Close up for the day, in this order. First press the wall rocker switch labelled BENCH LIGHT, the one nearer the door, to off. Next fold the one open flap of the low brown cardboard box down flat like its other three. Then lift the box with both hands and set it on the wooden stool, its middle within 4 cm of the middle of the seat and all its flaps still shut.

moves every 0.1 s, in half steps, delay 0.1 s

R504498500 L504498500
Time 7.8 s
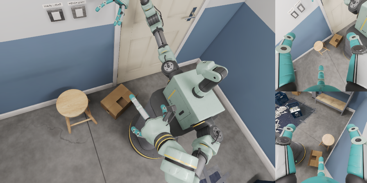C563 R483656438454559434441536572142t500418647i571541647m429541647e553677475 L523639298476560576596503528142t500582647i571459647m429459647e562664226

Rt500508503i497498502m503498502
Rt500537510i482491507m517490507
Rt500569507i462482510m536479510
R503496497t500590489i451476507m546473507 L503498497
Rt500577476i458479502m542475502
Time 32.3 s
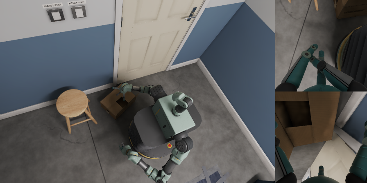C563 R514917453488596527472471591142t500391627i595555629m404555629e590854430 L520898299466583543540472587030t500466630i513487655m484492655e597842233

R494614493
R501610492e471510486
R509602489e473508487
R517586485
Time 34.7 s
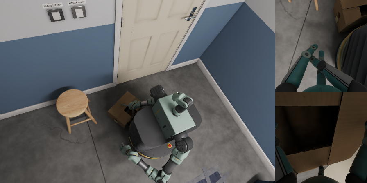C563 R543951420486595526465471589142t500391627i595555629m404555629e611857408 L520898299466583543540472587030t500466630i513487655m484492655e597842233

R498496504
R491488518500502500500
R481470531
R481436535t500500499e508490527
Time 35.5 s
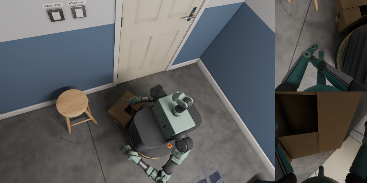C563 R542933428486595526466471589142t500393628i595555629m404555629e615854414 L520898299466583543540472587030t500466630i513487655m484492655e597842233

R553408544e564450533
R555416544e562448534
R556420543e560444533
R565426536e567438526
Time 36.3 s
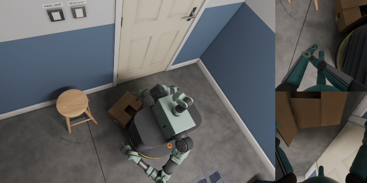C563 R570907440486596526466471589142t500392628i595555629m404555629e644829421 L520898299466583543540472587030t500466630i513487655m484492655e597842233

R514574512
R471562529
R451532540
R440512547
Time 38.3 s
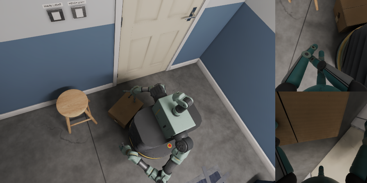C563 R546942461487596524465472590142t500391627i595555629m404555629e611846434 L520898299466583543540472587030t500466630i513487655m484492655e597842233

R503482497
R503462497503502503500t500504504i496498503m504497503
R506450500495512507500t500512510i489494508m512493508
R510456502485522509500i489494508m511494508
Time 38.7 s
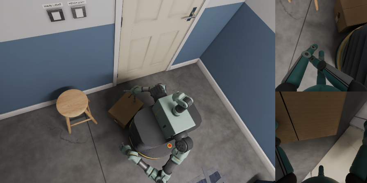C563 R547938461486596525466472590142t500393629i593554630m407554631e613845434 L520898299466583543540472587030t500466630i513487655m484492655e597842233

R514472503478528511500t500512509i490494508m511494508
R514486502474528511500t500514509i492495506m510494508
R514496502474528511500t500513508i488493509m511494508
R514498503474528511500t500511506i489493507m510494507
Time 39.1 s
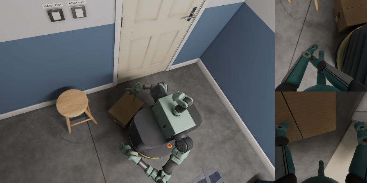C563 R549934461483598514484483597142t500410642i581547640m420546641e618842436 L520898299466583543540472587030t500466630i513487655m484492655e597842233

R514502502474530511500t500500499i495497503m504498502
R516502502474530511500t500510503i483490506m516490506
R517504501474528511500t500499500i498499502m502499502
R516504502474528511500t500500501m500500501
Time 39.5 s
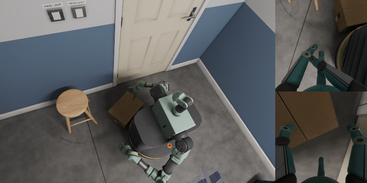C563 R552934461478597501504500600141t500419646i567538647m433539647e619840437 L520898299466583543540472587030t500466630i513487655m484492655e597842233

R514506502474528511500t500498500i500500501m500500501
R514508502475530509500t500501501i501501499m498501499
R514510502475530509500i501501499
R514510502474530511500
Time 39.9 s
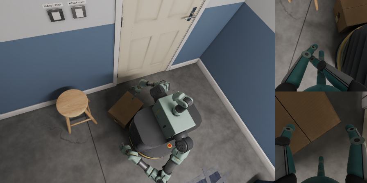C563 R554936461470595490522517596142t500418646i569540648m431540648e620838438 L520898299466583543540472587030t500466630i513487655m484492655e597842233

R515512500476528512500
R516518498476528512500
R512526496474530511500
R509536495474528511500
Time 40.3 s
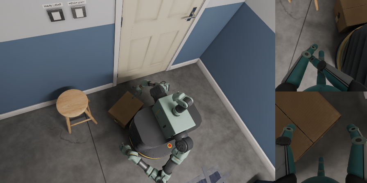C563 R557940460459589480540537584142t500418647i571541647m429541647e619841436 L520898299466583543540472587030t500466630i513487655m484492655e597842233

R504552491482520508500
R497566486490512504500
R493558486
R493542491
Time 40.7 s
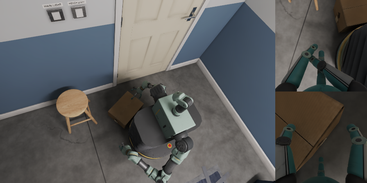C563 R557949458454585476546546576142t500418647i571541647m429541647e612847433 L520898299466583543540472587030t500466630i513487655m484492655e597842233

R497520497
hold
hold
hold
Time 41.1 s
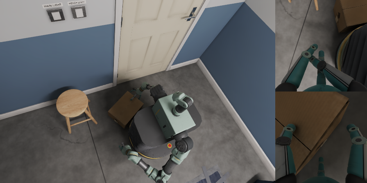C563 R556954458454586476546546576142t500418647i571541647m429541647e605850432 L520898299466583543540472587030t500466630i513487655m484492655e597842233

hold
hold
R500498500
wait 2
R487496488 L503508499501500503500
R477496477 L503518499
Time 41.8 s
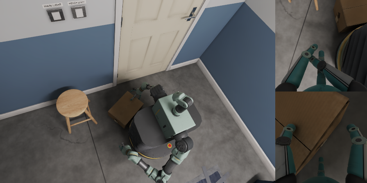C563 R556954458454586476546546576142t500418647i571541647m429541647e605850432 L520898299465583543540472587030t500466630i513487655m484492655e597842233

R475494472500498500500 L505534498500500504500
R476494475 L505542498500500506500
R473496476500494500500 L507548499501500507500
R468498474500492500500 L505548498501500507500
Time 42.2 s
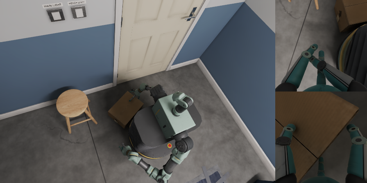C563 R551953453455586476545545577142t500418647i571541647m429541647e607850430 L521905299463582543541473587030t500466630i513487655m484492655e600844235

R455498468499490502500 L508550497501498507500
R446498463499488502500 L508550497501500507500
R440498456499486502500 L508550497500500506500
R441498454500484500500i500499501 L506550496500500506500
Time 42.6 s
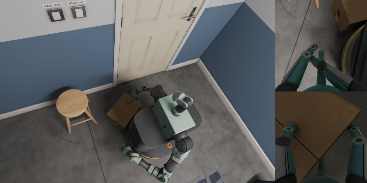C563 R542953447456586473540546580142t500418647i571542646m429541646e604851430 L522915298460580544542474587030t500466630i513487655m484492655e604847238

R443496450500484500500i499498501 L508552497500498506500
R443496449500484500500 L506550496501500507500
R446498447500484500500 L507550499501500507500
R446498447500484500500 L505550498501500507500
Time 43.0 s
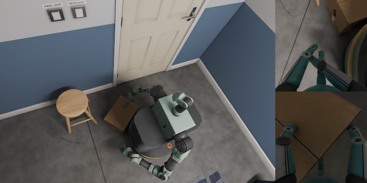C563 R532953438459586469532546583142t500418647i571541647m429541646e599853429 L523924298456578544543475587030t500466630i513487655m484492655e606850242

R449498446500484500500 L507550499500500506500
R448496442500484500500i499498500 L504548500500500506500
R451498441500484500500 L506550500500500506500
R453498440500484500500 L505550504
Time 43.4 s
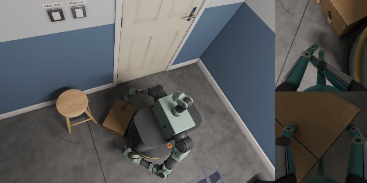C563 R522953427463586465523545586142t500418647i570541647m429541646e592855428 L523934297453576545544476586030t500466630i513487655m484492655e606852246

R456496439500484500500 L504546506
R457496437500484500500 L502542505501498503500
R459496436499484502500 L502538505
R460498434499484502500e465514470 L502536505499500502500
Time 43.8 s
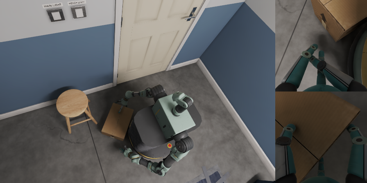C563 R513953416466586461514545588142t500418647i570540646m429541646e586857425 L524943298452575545544477587030t500466630i513487655m484492655e603854250

R465498434500484500500i501499500e465514470 L501530507
R465498432498484499500e465512470 L501526507
R468496437500484500500 L500522506
R472496441500486500500i500500501 L500520504
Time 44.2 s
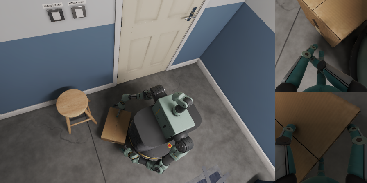C563 R506953403470586458505546589142t500418647i571540646m429541646e579859420 L524949300451575545545477587030t500466630i513487655m484492655e600855255

R477496450500488500500 L500516504
R484498459500492500500 L501510503
R491498475500494500500 L501506503
hold
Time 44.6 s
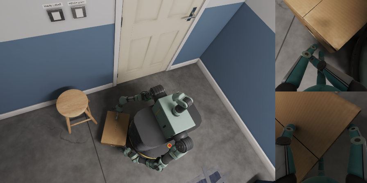C563 R502953394473586456499545589142t500418647i572541647m429541646e574861416 L524952300451575545545477587030t500466630i513487655m484492655e598857259

Ri498499500
hold
hold
Ri498498501 L502496505
L502496512
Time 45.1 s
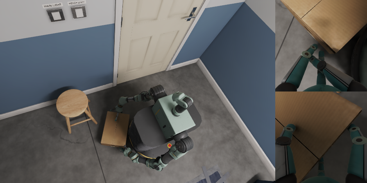C563 R502953394474586456498545589142t500418647i571541646m429541646e574861416 L524953301451575545545477587030t500466630i513487655m484492655e598857260

L501496518500502500500
L501496520
R502498494 L499498517
R503498488500498500500i498498501 L499498517
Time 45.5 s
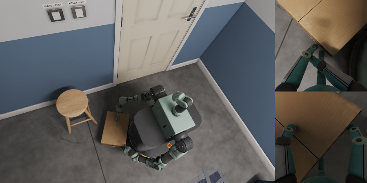C563 R502953394474586456498545589142t500418647i571541646m429541646e574861416 L525953304452575545545477586030t500466630i513487655m484492655e598857260

R505500483 L498498516
R505498478i497497502 L497496518i500501500
R505498483498498499500i496495503 L498496516i500502500
R503498486i496492503m500496501
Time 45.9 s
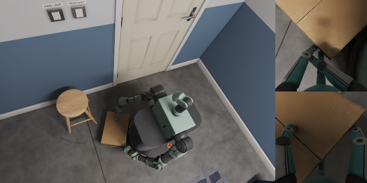C563 R502953392474586456497545589142t500418647i573547644m430545646e575861415 L524953305452576544545478587032t500466630i511485655m484490656e597857261

R502492490497498501500i494490504 L499490513m502503500
R502484490i493489504m500494501 L498482514i502504501m502504500
R499470493i493488504m500493501 L496466516m503505499
R493456495i493487504m499493501 L489452517m501505499
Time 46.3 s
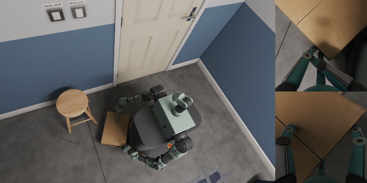C563 R502951391474586456497545589142t500418647i573546645m430545646e576861416 L524951306452576544545478587034t500466630i509484655m482488657e598857259

R485442500i493487505m499492502 L480436522i501508499
R477434503i493487505m499492502 L472428525i500509499m502507499
R473430508i493487505 L467426528i507506501m506508498
R471436507i493487504m500491501 L464432529i507507501m508508498
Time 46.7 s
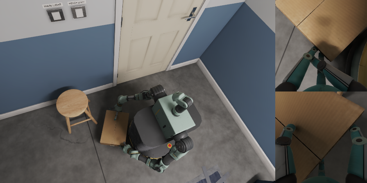C563 R499941393474586456497544590142t500418647i572543646m429543647e577860419 L521941307452576544545478587034t500466630i506485654m479489657e601856256

R480456502i492487504 L475452524i508507501
Li509508501m508509497
Li510507501
Ri492487504m499493501 Li511508501
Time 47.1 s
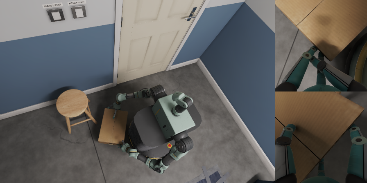C563 R495935395474586456497544590142t500418647i572542646m429541647e576858424 L517935309452576544544478587032t500466630i509485655m481489657e600856255

Ri491487504 Li511509501m510510496
R503494488 L496490516i509511501
R496478488 L491476516m510511496
R489458489i491486505 L484454517i508511501
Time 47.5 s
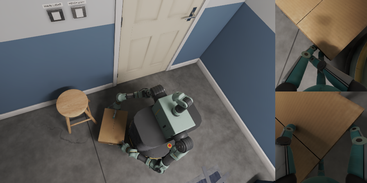C563 R495934396474586456497544590142t500418647i572542646m429541646e576858424 L517934309452576543544478587031t500466630i511486655m483491656e600856255

R479428489e491492518 L471424518i510510501
R470406490i491485505e485486526 L462400519i510510501m509510496
R465390490i490485505e476482533 L457386519m509510496
R465386490m500492501e469478539 L457382519504504502500i510510501
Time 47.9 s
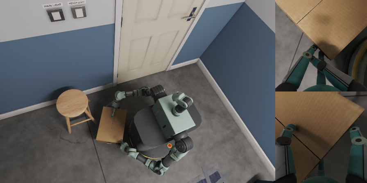C563 R490921396474586457497544590142t500418647i572542646m429541647e575856427 L512921309452576543544478587030t500466630i512487655m484492655e599854251

R466386488i490484505e462474540 L458384517
R466386488e455470542 L458382517i512509501m509510496
R467386491i489483505m500493501e452466543 L459382520i508511500
R468384493e449460544 L462382523i507511499
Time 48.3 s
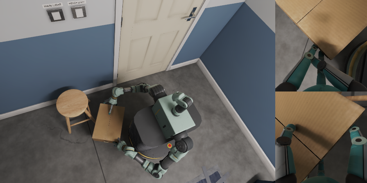C563 R483898397474586457498544590142t500418647i572542646m429540647e567849438 L504898309452576543544479587029t500466630i512488656m485492655e590847245

R471384497496498500500e449454546 L465382527
R474382500e447448550 L468380530i510509500
R478382502i488482505e449442550 L470380531i511508501
R481382505496498500500e451436551 L473380534504506502500i510509500
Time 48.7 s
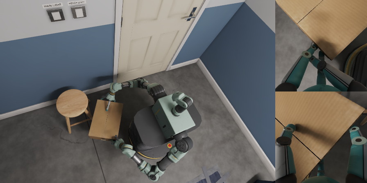C563 R477878399473586457498544590142t500418647i572542646m429541646e558840448 L498877312452576543544478587030t500466630i513488655m485492655e580840242

R482382506e452430549 L475380535i510509500
R484382508e452426547 L476380538
R484382508496498500500i488481505e452422543 L477380536i509510500
R484382508e455418540 L476380538i507510500m508509497
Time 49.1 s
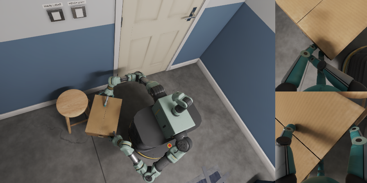C563 R473857403473586458499544590142t500418647i572542646m429541646e549826457 L493856316452576544545478587030t500466630i514487655m485492655e568830241

R482384508i487481505e456416534 L474382537
R476386512496498498500i487481505e454416527 L467384538504506502500
R461398516i487480505 L452396543i507511501
R441414521 L434412549
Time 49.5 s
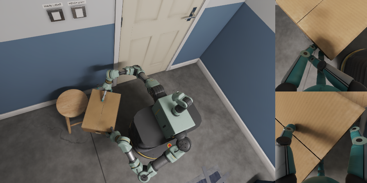C563 R467837408473587458500543590142t500418647i572542646m429541646e541809463 L487836320452576544546478586030t500466630i513487655m485492656e556817243

R421440528e438450487 L416438556m507509497
R409464532i486479505e431476467 L405462558i509510501
R400484532e424496449 L398484559
R398492532e421506435 L396492559m507509497
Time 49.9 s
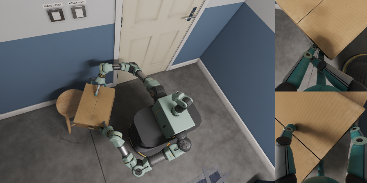C563 R450829416474587458500544590142t500418647i571542646m429540646e529802460 L469829328453576545546478586030t500466630i513488656m485492656e544808255

R396496531 L396496559i508510500m506509497
R397498529497498503500i486479506m500494502 L396496559i507511500
R405504526m500495502 L405500556e456446607
R417510518 L417506550i508510500
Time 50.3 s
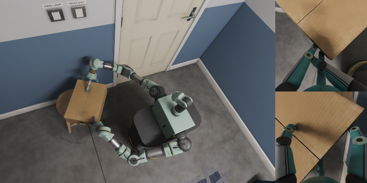C563 R433830424473586457501544590142t500418647i571540646m428540647e518801450 L452829335453576545546478586030t500466630i512488656m484492656e537803269

R438518509m501495501 L437514543i506511499m507509496
R455524503 L455522536i510509500m508509496
R476528496i486480505 L477526529i512508500
R489528489i486481505m501495500 L493526523i514506501m510507496
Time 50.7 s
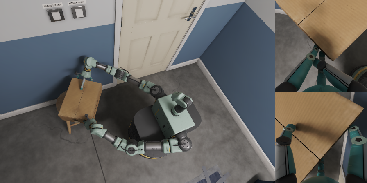C563 R421835429473586457501545589142t500418647i571540647m429540647e504795436 L439835340453576545546478586028t500466630i509490655m483494655e533795287

R500524485 L503522519i514506500
R502522484497496501500 L506518518i514506500m510507496
R502518484 L506516518m511508496
R502516484i485482506 L506514518
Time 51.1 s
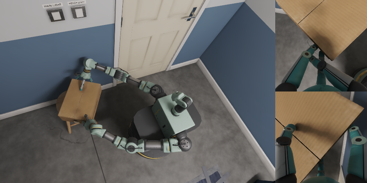C563 R420840429473586457501545590142t500418647i571540647m429540646e504796435 L439839340453576545546478586030t500466630i513488655m485493655e533796288

Li515505501
R504502484m500496501 L506498518i509508501
hold
Li505509501m506509497
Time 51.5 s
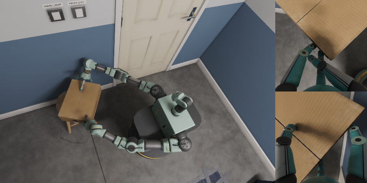C563 R420841429472586457501544590142t500418647i572540646m429540646e504797435 L439841340452576545546478586031t500466630i517487655m488492655e533797289

Ri484482506
Ri483482505m500497501 Li505509500m506509497
Li504509500m505509498
Li506508500e495484511
Li505508500m505509498
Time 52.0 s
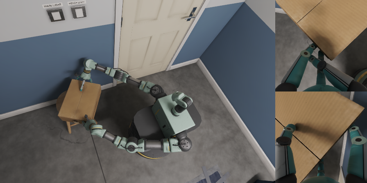C563 R420841429472586458501544590142t500418647i572540646m429540647e504797435 L439841340452576545546478586031t500466630i516487656m487492655e533797289

Lm504509498e491474505
Ri483483506 Li504508500m506510497
R506500485 Lm504509497e496478505
R504498491496502500500 L508494516504504502500i503508500m503508497
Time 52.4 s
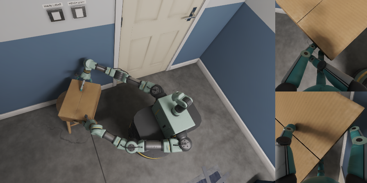C563 R420841429472586458501544590142t500418647i572541646m429541647e504797435 L439841341452576544546479586030t500466630i516487656m487492656e532793287

R500496496493512501500i482482506 L509492515503504503500
R494492504493518506500 L507492514503502508500i502508500
R490488509493518512500i484486505 L504494512504500510500i502508500m503508498
R487484505494510519500i489490504 L498496514505498515500i502507500m504508498
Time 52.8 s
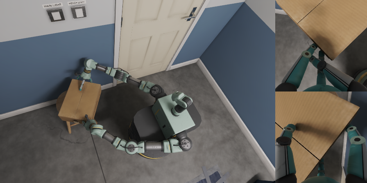C563 R419841430469585458506546589142t500418647i566535649m428543646e506798436 L439841341451575545547479586030t500466630i515488656m486493655e532792285

R485484500496502524500i494495502m503493502 L496498516504498517500i503505500
R482482497499496528500i499498500 L492498518503498519500m503505498
R480482496500496530500i502501499m502492502 L491498518505496519500i502503500m503504499
R477480497500496532500i505503498m502491502 L488498519504496521500i502502500m503503499
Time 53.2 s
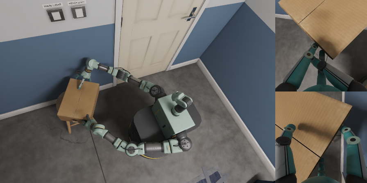C563 R416839432457580459502547588138t500418647i558530652m429544646e509802440 L437841342443569545547483587028t500466630i515490656m486495655e533796282

R479482498499496534500i507505498m501490502 L488498519503496523500i502502500
R479484498498494536500i509508497 L485498520503496523500i501502500m502502499
R479484498498494536500i508508497m501489503 L485500520503494523500i500503499m501502499
R479486498498496536500m501489502 L483500519503494523500i499503499
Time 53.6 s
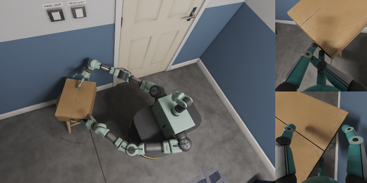C563 R411836433443571458489544589142t500418647i565535649m429544646e513806442 L434841344433560543546487588030t500466630i517488656m487494655e534800283

R478488500496496535500i503503498m502488503 L485500520502496522500i498504499m500503500
R480490501497496533500 L483498519502496522500i497505498m501503499
R482490501497496533500m502488502 L485498520502494522500i496505498m500503500
R485492500496496531500 L486500518502494522500
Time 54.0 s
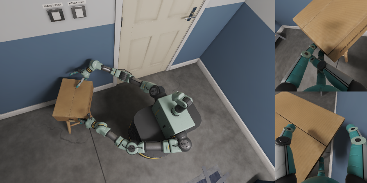C563 R407833434431557456476539589142t500418647i570540647m429542646e515810442 L430842346424550541544493590030t500466630i515487656m486492655e535804287

R486492498496496531500 L490500520502496520500i496505499
R487492499496496526500m501489502 L489500517501496518500m500504499
R490494498495498522500 L493500517500498515500
R494496498496498516500 L497498514500498511500
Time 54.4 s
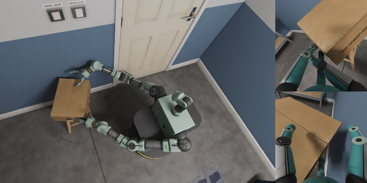C563 R404832434423544453465533588142t500418647i571541647m429541646e516814440 L426842348417540538541497591030t500466630i513487655m486492655e537808293

L502496512501500507500
Rm503488503 Lm501504500
hold
Lm500504500
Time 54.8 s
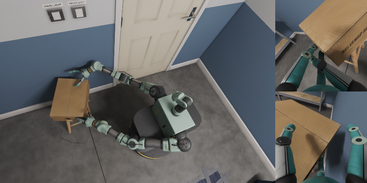C563 R403832435421538452462531587142t500418647i571541647m428541646e515815439 L425842349414536537539499592030t500466630i513487655m485492655e538809296

R500498494 Lm499504500
R499496502 L508496501m500504499
R497496512 L510496491i498506499m501505499
R498496521m503490502 L509496482m502505498
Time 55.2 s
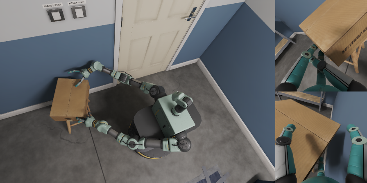C563 R402832436421538452462531587142t500418647i571541647m429538647e514814438 L425842348414536537540499592029t500466630i512488655m486493656e538810294

R499494523496502500500 L508494480m499502500
R513484521497502497500m501495501 L513492479500500496500i499500500m498499500
R533474516498502495500m499506499 L517490481500500489500i501496501m498496501
R558458511500500489500m498510498 L527484477501500481500i502495501
